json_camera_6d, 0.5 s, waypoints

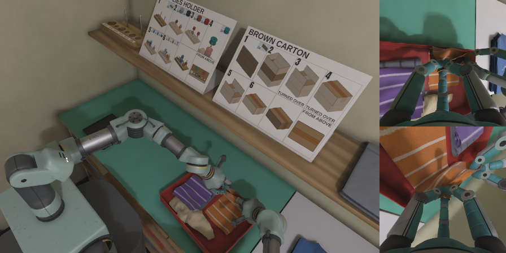R 220 323 1027, -20 3 98, 15 -99 6, 1, tips 0 -5 148, 8 5 146, -7 9 148. L 151 263 1052, 53 54 66, 84 -19 -51, 0, tips 0 6 148, 5 -3 148, -9 -5 149. Base. Camera 1043, 6 -70 -71
{"right": {"position": [0.220, 0.323, 1.027], "rotation": [-0.968, -0.159, -0.193, 0.150, -0.987, 0.065], "gripper": 0.001, "thumb": [0.000, -0.005, 0.148], "index": [0.008, 0.005, 0.146], "middle": [-0.007, 0.009, 0.148]}, "left": {"position": [0.151, 0.263, 1.052], "rotation": [0.147, -0.820, 0.553, 0.838, -0.193, -0.510], "gripper": 0.000, "thumb": [0.000, 0.006, 0.148], "index": [0.005, -0.003, 0.148], "middle": [-0.009, -0.005, 0.149]}, "base": [0.000, 0.000, 0.000]}

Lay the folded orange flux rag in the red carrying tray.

{"right": {"position": [0.206, 0.339, 1.021], "rotation": [-0.989, 0.036, -0.141, -0.048, -0.995, 0.087], "gripper": 0.039, "thumb": [0.000, 0.025, 0.126], "index": [-0.024, -0.014, 0.118], "middle": [0.026, -0.015, 0.117]}, "left": {"position": [0.132, 0.285, 1.046], "rotation": [0.140, -0.842, 0.522, 0.839, -0.179, -0.514], "gripper": 0.044, "thumb": [0.000, -0.023, 0.127], "index": [-0.029, 0.016, 0.116], "middle": [0.029, 0.017, 0.115]}, "base": [0.000, 0.001, 0.000]}
